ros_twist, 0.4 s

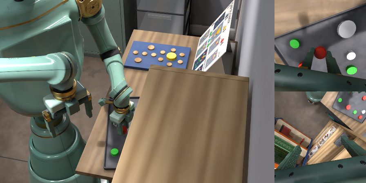R 482 -93 478, 0 0 -100, 0 100 0, 110. L 299 198 69, 0 -2 -100, -35 94 -2, 32. Base. Camera 1225 -389 1348, -58 42 -70, 61 79 -3

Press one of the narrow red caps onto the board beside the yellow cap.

right_twist: {linear: {x: 0.000, y: 0.000, z: 0.000}, angular: {x: 0.00, y: 0.00, z: 0.00}}
right_gripper: {position: 0.110}
left_twist: {linear: {x: -0.090, y: 0.202, z: 0.046}, angular: {x: 0.00, y: 0.00, z: 0.00}}
left_gripper: {position: 0.000}
cmd_vel: {linear: {x: 0.000, y: 0.000}, angular: {z: 0.000}}
